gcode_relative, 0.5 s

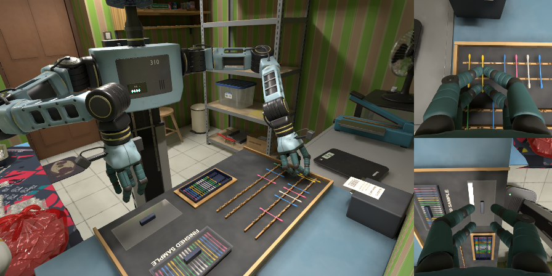R 490 -190 145, 0 0 -100, -98 -21 0, 26, tips 19 -21 131, 19 21 131, -19 21 131, -19 -21 131. L 588 327 53, 49 11 -87, 22 -98 0, 0, tips 19 6 130, 19 -6 130, -19 -9 130, -19 8 131. Base. Camera 986 -249 492, -78 45 -43, 51 86 -4

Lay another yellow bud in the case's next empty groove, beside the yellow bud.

T1 G91 G1 X-0.1 Y-0.3 Z0.0 A0.0 B0.0 C0.0 S26.3
T2 G91 G1 X-58.7 Y-79.6 Z19.2 A-0.5 B4.3 C0.0 S0.0
